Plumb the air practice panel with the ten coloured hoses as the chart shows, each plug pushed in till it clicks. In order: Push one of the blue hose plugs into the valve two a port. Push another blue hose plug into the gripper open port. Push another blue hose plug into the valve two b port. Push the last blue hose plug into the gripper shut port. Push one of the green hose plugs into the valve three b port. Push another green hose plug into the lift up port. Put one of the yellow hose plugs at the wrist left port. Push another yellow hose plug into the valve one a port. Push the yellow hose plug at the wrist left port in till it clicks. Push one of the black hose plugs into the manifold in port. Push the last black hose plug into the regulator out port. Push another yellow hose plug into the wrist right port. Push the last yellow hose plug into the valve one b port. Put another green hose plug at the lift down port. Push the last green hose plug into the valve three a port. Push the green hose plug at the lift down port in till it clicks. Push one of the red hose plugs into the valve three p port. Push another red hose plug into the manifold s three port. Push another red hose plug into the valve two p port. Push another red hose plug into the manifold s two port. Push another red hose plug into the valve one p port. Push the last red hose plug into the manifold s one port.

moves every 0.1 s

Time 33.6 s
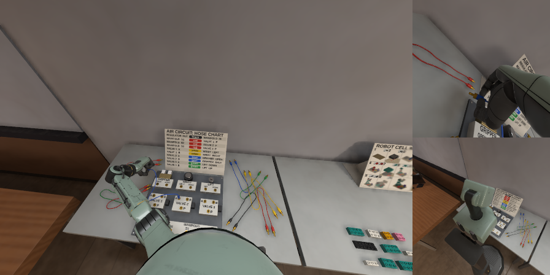C544 R411704383528595515519479596000t523542628i525567631m508554575r487552568e455648286 E503544

R511494485495488475500i503482488
R511494484496489475500t504517491i503483489
R511493484496489474500t504515493i503485491
R512494483495489474500t504512495i502488493
R512495483495490476500t503510496i502490494
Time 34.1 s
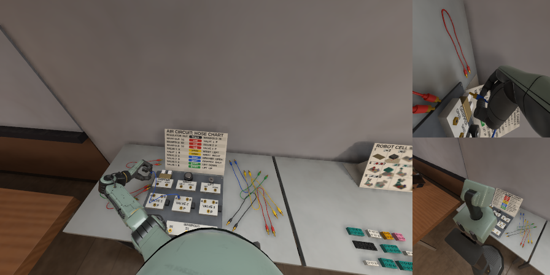C544 R418699374567572518488486598000t523542628i524567631m508554575r487552567e454650280 E503544

R512495484496490478500t503509496m500500499
R511495486497491480500t502508497i500491495
R511498487497493482500t502509496i501490494m500499500
R509500489497494485500i501491495m500500501
R508507492498495489500t502508496
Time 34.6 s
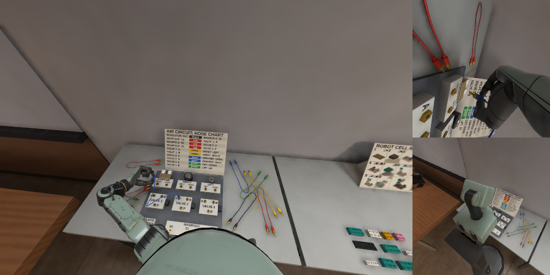C544 R426696366586542528468503595000t524542628i525567631m508554575r487552567e458655273 E503544

R506514494499497493500
R503515496
R500510499t502509496
R500505500
hold
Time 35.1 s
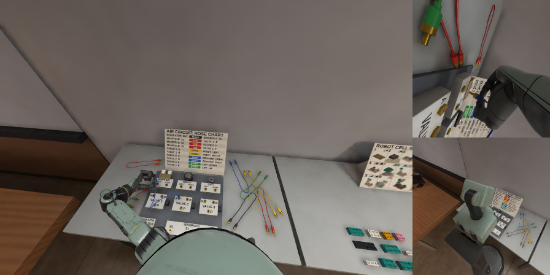C544 R428701364588536530466506594000t524541628i525567631m508554576r487552567e459656272 E503544

hold
R500500500
hold
hold
hold
hold
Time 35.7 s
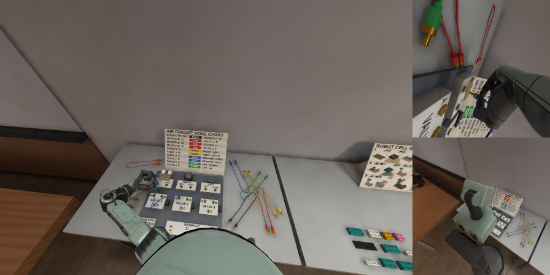C544 R428702364588537530466506594000t524541628i525567631m508554576r487552567e459656272 E503544

R498503500501500495500
R496506501502500491500
R496507501501500493500i502490494
R498506500t501511495i502489493r500500501
R501505500t502513494i503487492
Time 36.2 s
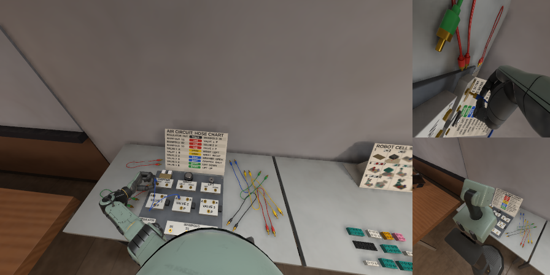C544 R427704364591528530466508594000t524542628i525567631m508554576r487552567e453652275 E503544

R502504500t501509496i502491494m500500499r499500500
R501504500t501508497i501491495
R500505500t502509496i500490493
R500504500i501490494
Rt504511495i502489493m500500501
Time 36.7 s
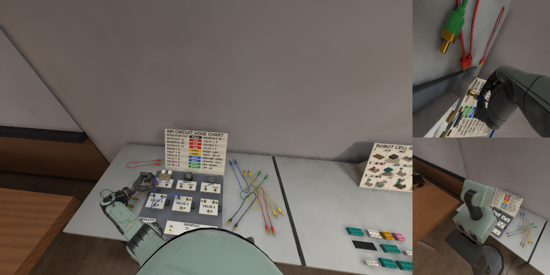C544 R426705365591528530466508594000t522541628i525567631m508554575r486552567e452651276 E503544

Rt504513494i502487492
Rt504515493i503485491
Rt505517492i504484490
Rt505519490i504482488
Rt505519491
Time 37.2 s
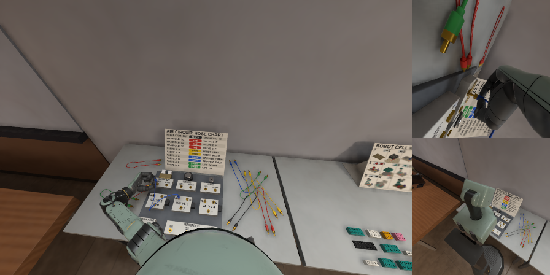C544 R426705365591528530466508594000t522542628i525567631m508554576r486552567e452651276 E503544

hold
hold
R501499500
R501496500
R501492500
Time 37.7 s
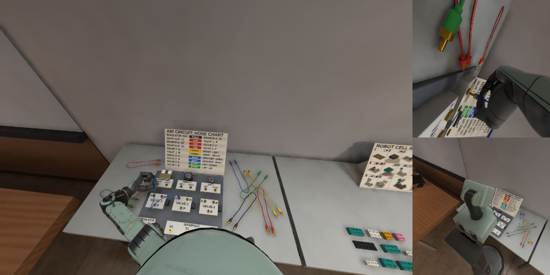C544 R427704364591528530466508594000t523542628i525567631m508554576r486552567e453652275 E503544

R500491500t504514493i503485491m500500499
R500494500t503510495i502489493m500500498r500501499
Rt503507497i502491495m500500499
Rt502508497r501500500
R500500500m500500501
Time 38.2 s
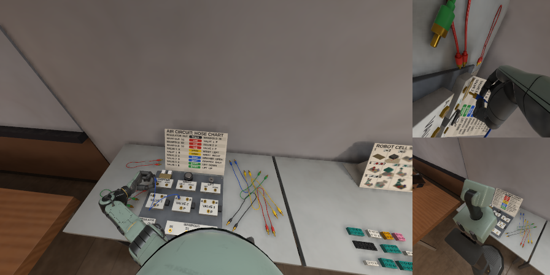C544 R427702364591528530466508594000t524542629i525567631m508554574r486553566e454653274 E503544

hold
hold
hold
R500502499502496499500
R499504499504493498500
R500504499t502509496i501490494
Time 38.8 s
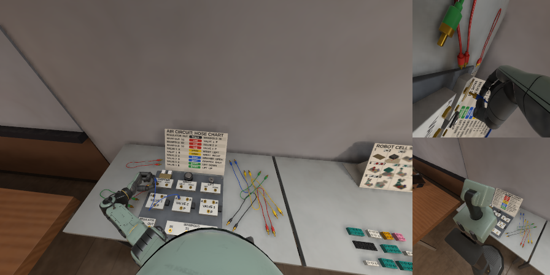C544 R427703364590526534463506593000t524541629i525567631m508554575r487552567e456655272 E503544

R500503500t502508497i501491495
R500504500
R500505500
R500504500
R500504500
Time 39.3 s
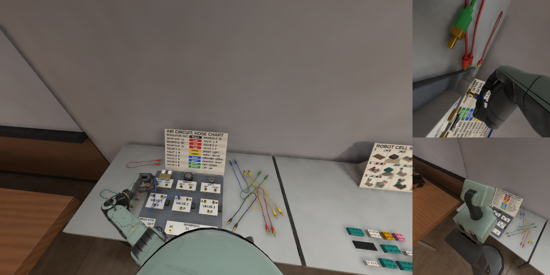C544 R426705364590525537461505592000t524541629i525567631m508554575r487552567e456654273 E503544

hold
hold
R501501500
hold
Rt502510495i502490493r500500501
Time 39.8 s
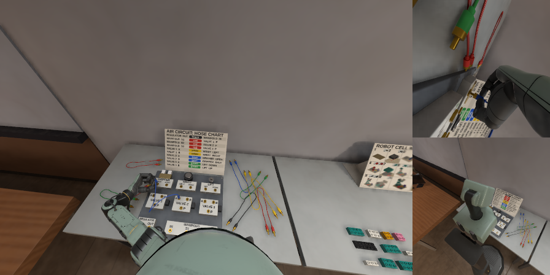C544 R426706364589525537461505592000t524541629i525567631m508554575r487552567e455654273 E503544

Rt501512494i502488492
Rt502514493i503486491
Ri503487492
R500501500t501509496i502491494r500500499
R500503500t501508497i502491495
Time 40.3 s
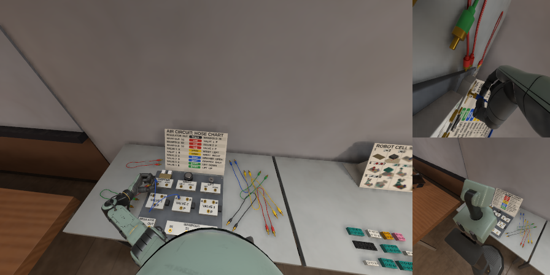C544 R426706364589525537461505592000t524542629i526567631m508554575r487552568e455654273 E503544

R500506500t501510496i500488493
R500507500500499500500t502512495i502487492
R501507500t503514493i503486491r500500501
R501507500500500500500t503516492i503484490
R501509500t504518491i504482488
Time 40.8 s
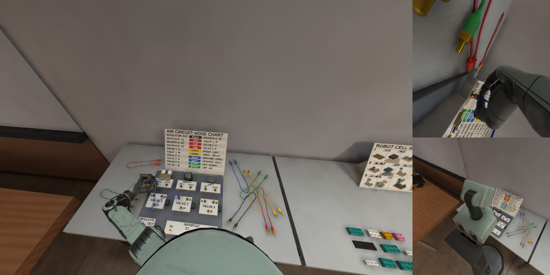C544 R426708365589525537460504592000t523542628i526567631m508554575r487552567e454653274 E503544

R501510499i502481487
R501510499
Rt506518490
R501506500
hold
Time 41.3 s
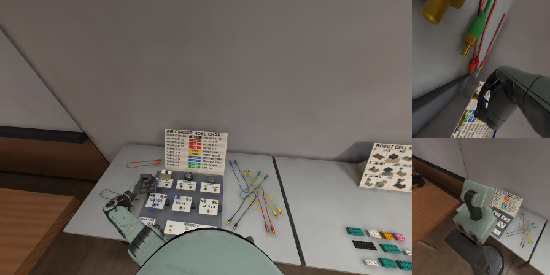C544 R426709365589525537460504592000t521542628i525567631m508554575r487552568e453652275 E503544

hold
hold
R501504500t503510496i501490494
R501503500t501500500i500499500
R501501500t500499500i500501500
R501500500
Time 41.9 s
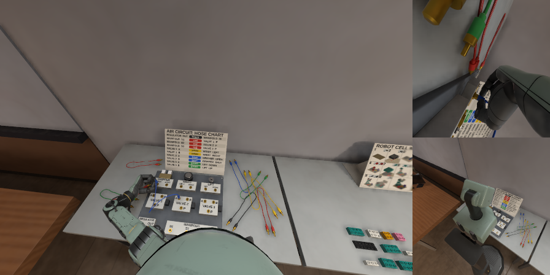C544 R426709364589526537460505592002t521541629i525568631m508554575r487552568e454653274 E503544

R500500500t500499500i500501500
R499498500t500499500i500501500
R496489498t501495500i500505499m500500501
R493478497t501491500i499510499m500499506r500498505
R494467497500500501500t501494500i499508499m500499507r500499506
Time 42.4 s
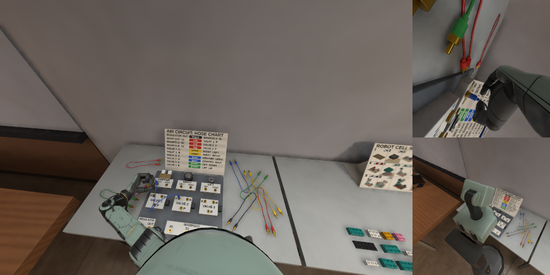C544 R424702363589526537460505592012t522534629i524576630m508554579r487551570e455654272 E503544

R498460498501501502500t501498500i499504500m500500507r500499506
R503457500501502504500t500502500m500500507r500499506
R509457502501503505500t500502500m499499506r500498505
R513457505502504506500m499499505r500498505
R520456507503505508500
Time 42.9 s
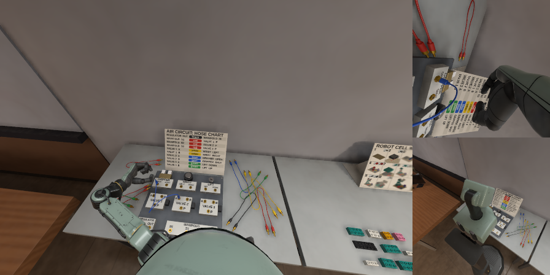C544 R428679364587535534464499593011t522535629i524578630m508552588r487549579e461658269 E503544

R527454509503505511500
R536456511503507514500m500500501
R544457514504508516500
R551464516504509518500
R556472517504510520500
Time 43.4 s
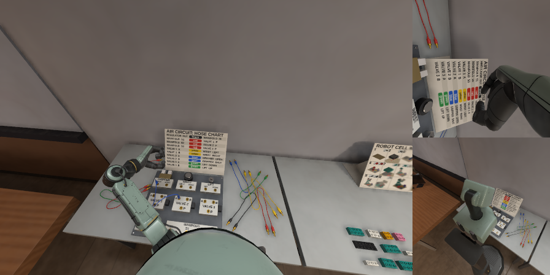C544 R451658371576559526480484597011t522535629i524578631m507552589r487548580e470661272 E503544

R560482519505510522500
R562493519506510523500
R562499519505510522500
R561500518505510522500
R559501517505510522500
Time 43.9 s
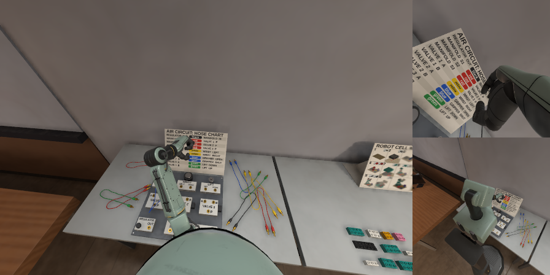C544 R484656381548586520509472596011t522535629i524578631m507552589r487548580e485664276 E503544

R558502517505510521500
R558502516505509520500
R557502515504509520500
R555504515504509519500
R555508516505509519500
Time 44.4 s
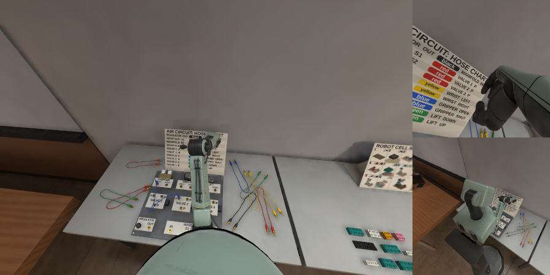C544 R511658389518596521534474590011t522535629i524578631m507552589r487548580e500664281 E503544

R555513516505508519500
R554522515504508518500
R553533514504508517500
R548541513504507516500
R543547512504506514500
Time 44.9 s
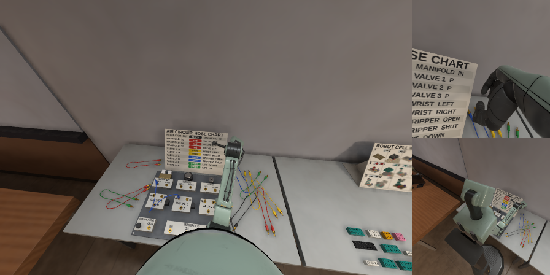C544 R541674398485595528556485582011t522535629i524578631m507552589r487548580e513663281 E503544

R537551510503506511500
R530553508503505509500
R522551506502503506500
R517548504501502503500
R511543503
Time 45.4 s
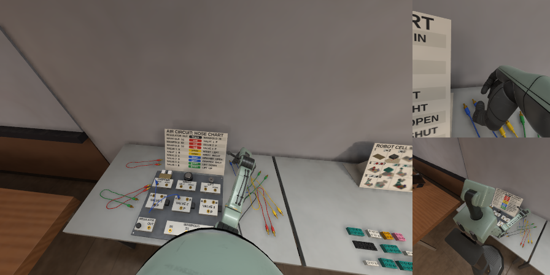C544 R555701402474591532563491577011t522535629i524578631m507552589r487548580e520663279 E503544

R505539502501501500500
R501532501
R498526500
R498519499
R499512499
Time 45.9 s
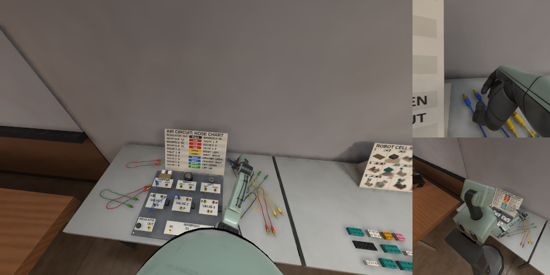C544 R556715402474591533563490577011t522535629i524578631m507552589r487548580e520663279 E503544

R499506500
hold
hold
hold
hold
R493505505
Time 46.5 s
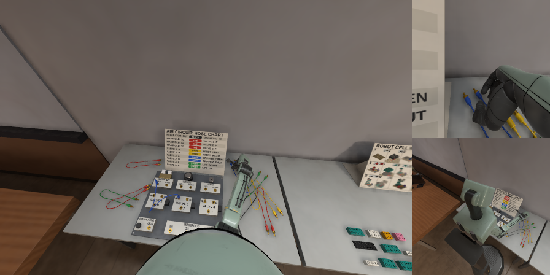C544 R556716403474591533563490577011t522535629i524578631m507552589r487548580e520663279 E503544

R487510511
R485512512
R486512511
R491512507
R496510503
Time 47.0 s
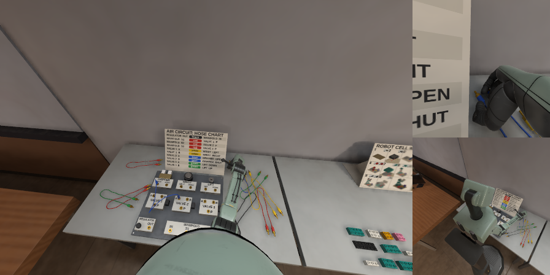C544 R549723408474591533563490577011t522535629i524578631m507552589r487548580e519661284 E503544

R499507501
R500505500
hold
hold
Rt500501501i500498500
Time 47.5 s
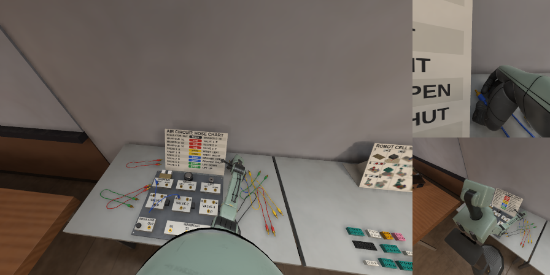C544 R549724409474591533563490577010t523536628i524578631m507552589r487548580e519661285 E503544

Rt500504501i500495500
hold
Ri500495500
R500503500i501495500
Rt499501500i501495500
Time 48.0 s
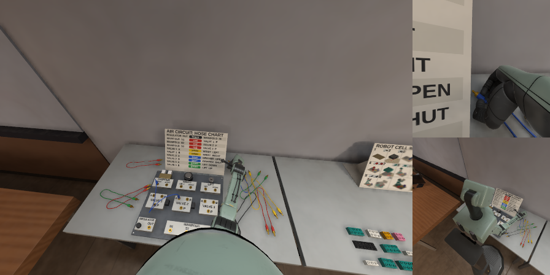C544 R549724409474591533563490577003t523540628i524571631m508552589r487548580e519661285 E503544

Rt499500499i500497498
Rt500507496i501492494m500500497r500500497
R500504500t501514493i503486491m500500496r500500496
R500505500t501516493i503486492
R500505499t502516493i503484492m500500496r500500496
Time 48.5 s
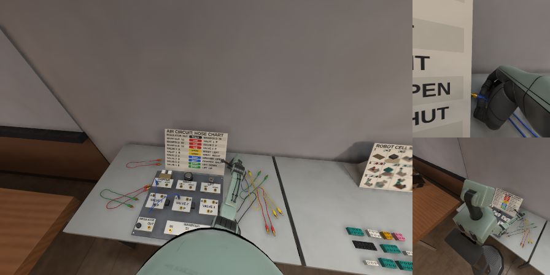C544 R549725409474591533563490577000t523542626i526568629m508552586r487548576e519661285 E503544

R500506499m501500496
Rt502516493i502483491r500500497
R500502500m500500496r500501497
R500497499m500500496r500501497
R500491500
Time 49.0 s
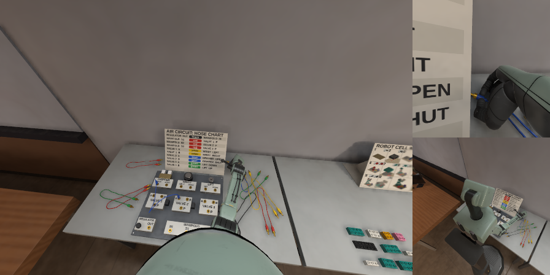C544 R549724408474591533563490577000t523542627i525568630m508553579r487549571e519661284 E503544

R500485500t502515492i502485491m500500497r500501497
R500483500t502511495i502489494m500500497r500501497
R500485500t501507497i500493496m500501497r500501497
R500491500r500501498
Rm500501499r500502499
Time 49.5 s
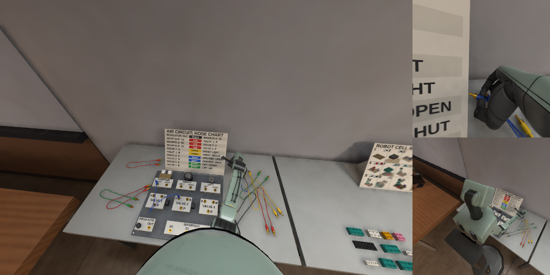C544 R549717408474591533563490577000t523542628i525568630m508553575r487551567e518661283 E503544

Rt502507497
hold
hold
hold
hold
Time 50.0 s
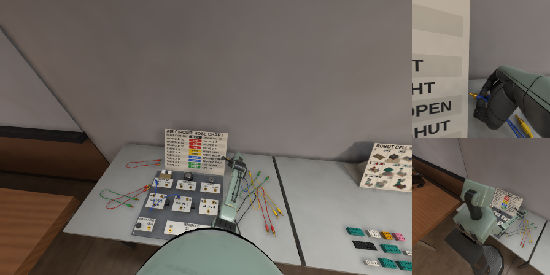C544 R549717408474591533563490577000t523542628i525568630m508554575r487552567e518661283 E503544

hold
hold
hold
hold
hold
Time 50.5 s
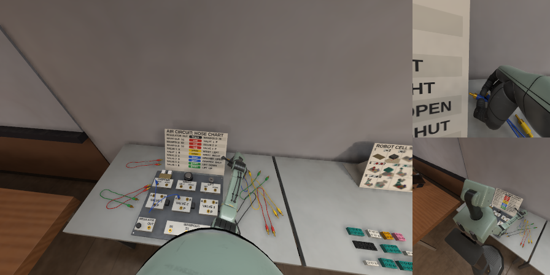C544 R549717408474591533563490577000t523542628i525568630m508554575r487552567e518661283 E503544

R501489498
R502478496
R504469491t502508497
R506462485t502510496i501491495
R508455480500499500500t502512495i502489494
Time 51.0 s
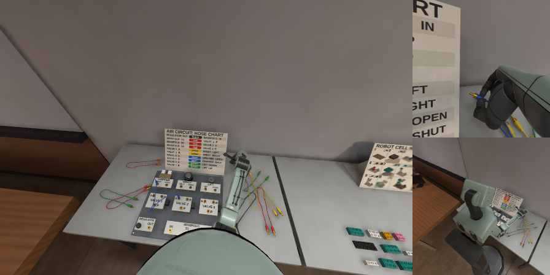C544 R551701403475591534563489577000t523542628i525568630m508554575r487552567e518663279 E503544

R510451477500499500500t503514493i503487492
R511448476501500499500t503516492i503486491
R510447475503499499500t503517491i503484490
R511446474504499499500i501483489
R511446474504499499500t503519490i502481488
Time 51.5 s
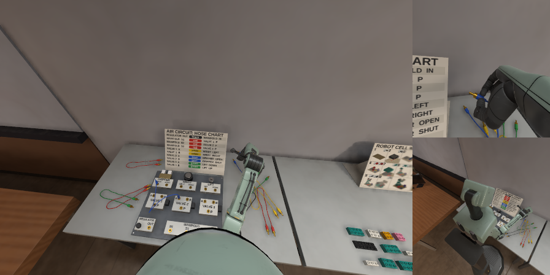C544 R557672389477589539563483576000t523542628i525568630m508554575r487552567e519665273 E503544

R511447475504498497500i504482489
R511447475504498495500
R510446475503496493500
R510446476500493490500
R511445476497491486500
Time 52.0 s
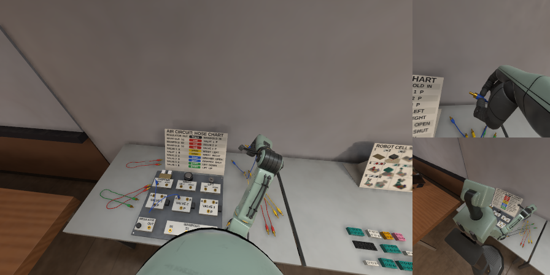C544 R563643375487590542553471579000t523542628i524568631m508554575r487552567e524664274 E503544

R510446476495491483500
R501452474493490480500
R490463473490490479500
R473490478487490479500
R459518484485490479500
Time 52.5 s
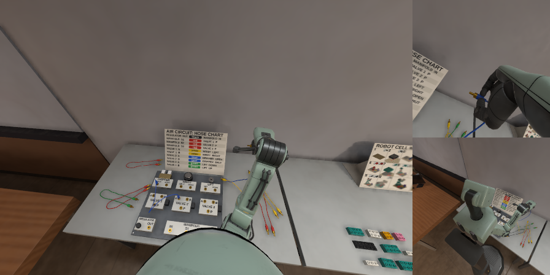C544 R558627361516595526526470592000t523543628i524568631m508554575r487552567e529658285 E503544

R455531489485491479500
R458531491486491480500
R462529492488492482500
R464529492491493482500
R464529491492493482500
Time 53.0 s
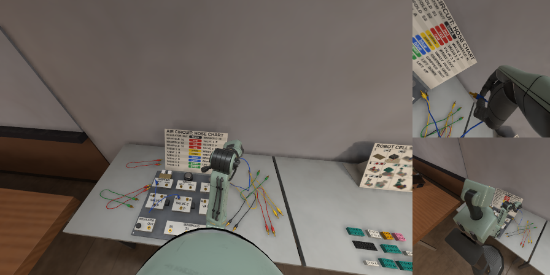C544 R540642356545588511505485599000t523543628i524568631m508554575r487552567e508666273 E503544

R463529491493494483500
R463529491494494484500
R464529491496494484500
R464530491497495485500
R464531490498495486500
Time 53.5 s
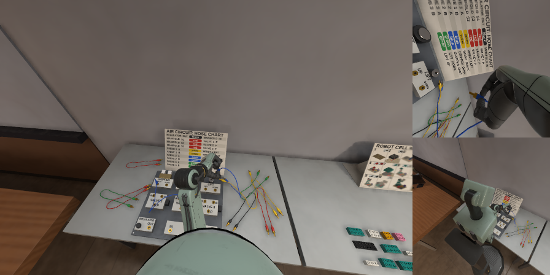C544 R518659350572569509491496600000t523543628i524568631m508554575r487552567e501671252 E503544

R462532490499495487500
R460533489499495487500
R459535489500496488500
R457538488500497490500
R457538488500497492500
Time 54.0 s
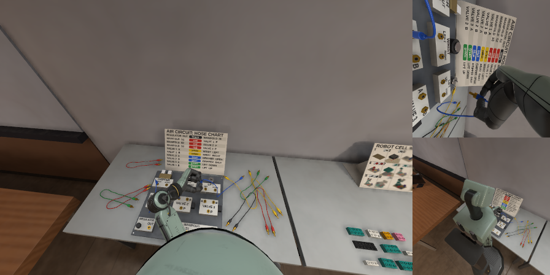C544 R498676345585551515483499599000t523543628i524568631m508554575r487552567e504671241 E503544

R461536489500498495500
R466534490500499498500
R472531492499500499500
R479529494
R487527497
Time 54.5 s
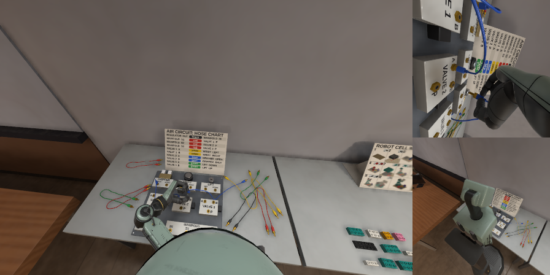C544 R480695340588545517481500598000t523543628i524568631m508554575r487552567e502671244 E503544

R494523499
R499517499
R500512499t504518491i504482490
Rt504514493i503486492
R500501500t503510496i502490495m500501499r500500499
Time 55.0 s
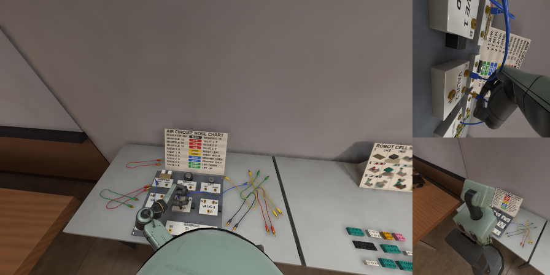C544 R479702339588545516481501598000t524542628i525567631m508554575r487552567e501671244 E503544

Rt503509496i502492495
Rt502509496r499500500
Rm500500501
hold
hold
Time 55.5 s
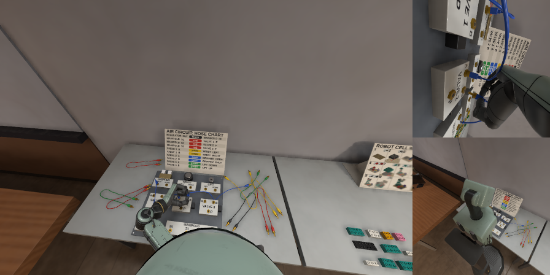C544 R479702339587546516481501598000t524542628i525568631m508555575r486552566e501671244 E503544

hold
R499502501499499500500
R498504501498499500500
R499505501498499500500
R500505500
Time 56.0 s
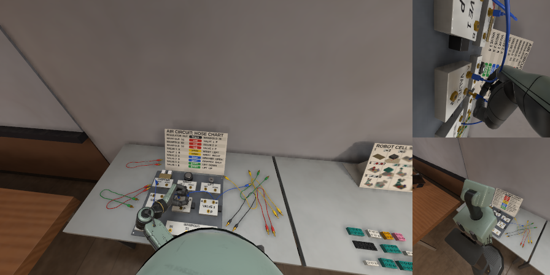C544 R478703340587546516480503598000t524542629i525568631m508555575r486552567e501671244 E503544

R500504500
R500504500
R500504500
R500505500
hold
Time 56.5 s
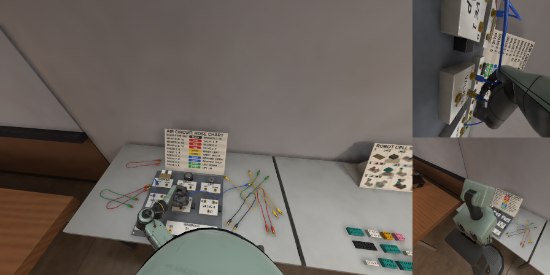C544 R478706340587546517480503598000t524542628i525568631m508555575r486552567e501671244 E503544

Rt503510495i501491495r501499501
Rt503512494i501489494
Rt504514493i502487493
Rt504516492i503485492
Rt504518491i503484491
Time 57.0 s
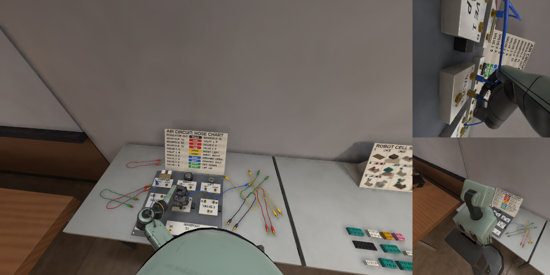C544 R478706340587546517480503598000t524542628i524567631m508555575r487551567e501671244 E503544

Rt504520489i503482489
hold
R500502500
R498504499
R496506499
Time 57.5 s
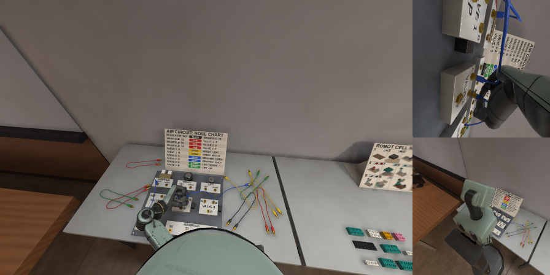C544 R478706340587546517480503598000t524542628i525568631m508555575r487551567e500671245 E503544

R497507499
R498508499
R499509499
R500509499
R500509500
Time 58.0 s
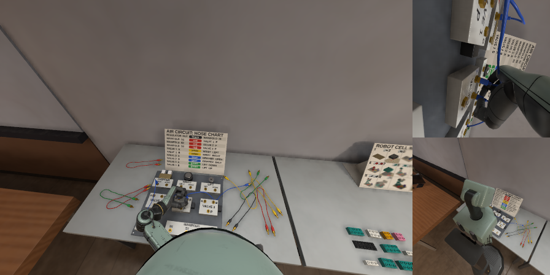C544 R477709340587546517480502598000t523542628i525568631m508555575r487551567e500671245 E503544

R500508500
Rt502519490i504481488
hold
R501507500
hold
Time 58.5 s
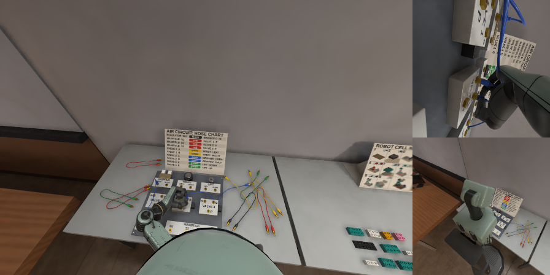C544 R477709340587546517480502598000t521543628i524568632m508555575r487551567e500671245 E503544

hold
hold
hold
hold
R502504500t502510495i502490494
R502503500t500501500i500499500
